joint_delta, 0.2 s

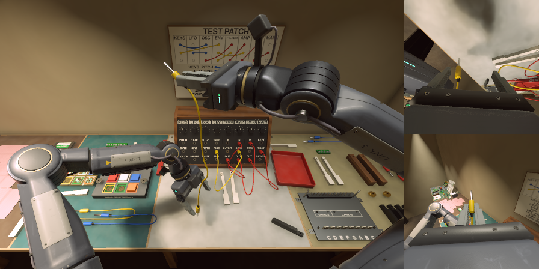R joints 47 33 115 102 124 -32 18, 407 32 581, 52 85 -14, 85 -52 0, 12. L joints 26 58 59 104 140 -59 112, 390 7 124, -27 -45 -85, 86 -50 -1, 99. Torso joints 545. Base. Head 0 42. Camera 57 -1 745, 74 0 -67, 0 -100 0

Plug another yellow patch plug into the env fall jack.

R500500500500500500500488 L495500499502500503506467 B500500500 E499500
